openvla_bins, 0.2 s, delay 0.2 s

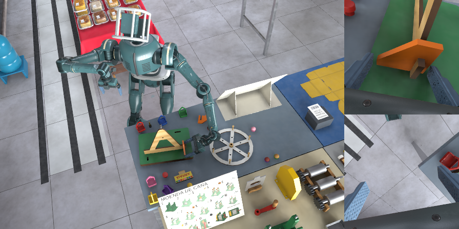R -391 -143 1886, 9 60 79, 98 10 -19, 110. L 88 220 1831, -81 43 41, -11 -78 61, 87. Base. Camera 1631, -9 -60 -79

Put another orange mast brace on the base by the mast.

128 128 128 128 128 128 255 141 122 121 128 128 128 202 128 128 128
